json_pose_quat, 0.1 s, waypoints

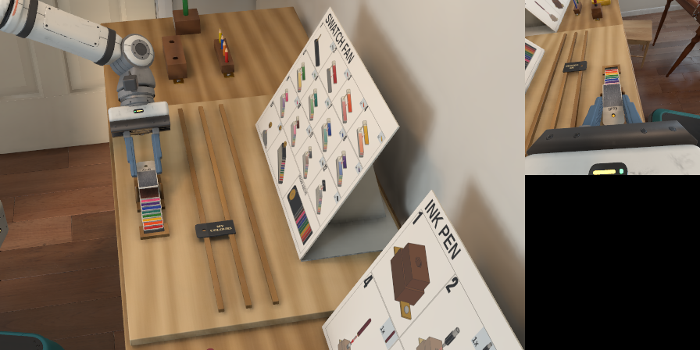R 538 39 71, 22 -72 -66, -96 -27 -2, 35. Camera 861 -1154 1003, -7 79 -61, 100 9 0
{"arm": {"position": [0.538, 0.039, 0.071], "rotation": [0.240, 0.726, -0.552, 0.332], "gripper": 0.035}}

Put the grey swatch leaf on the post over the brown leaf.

{"arm": {"position": [0.539, 0.039, 0.067], "rotation": [0.239, 0.729, -0.548, 0.333], "gripper": 0.025}}
